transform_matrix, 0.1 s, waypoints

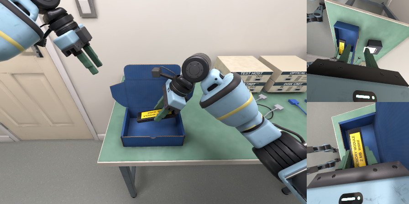R 541 -22 132, 1 49 -87, 100 -1 1, 41. L 631 188 269, 0 -39 -92, 100 1 0, 41. Base. Head -1 42. Camera 207 -1 489, 74 -1 -67, -1 -100 0
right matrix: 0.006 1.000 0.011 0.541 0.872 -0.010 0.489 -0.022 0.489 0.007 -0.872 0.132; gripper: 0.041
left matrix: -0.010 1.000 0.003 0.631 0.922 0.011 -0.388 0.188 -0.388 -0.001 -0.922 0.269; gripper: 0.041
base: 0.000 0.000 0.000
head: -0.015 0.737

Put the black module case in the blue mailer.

right matrix: 0.002 1.000 0.005 0.553 0.928 -0.003 0.373 -0.001 0.373 0.004 -0.928 0.092; gripper: 0.038
left matrix: -0.010 1.000 0.003 0.631 0.922 0.011 -0.388 0.187 -0.388 -0.001 -0.922 0.269
head: -0.019 0.744
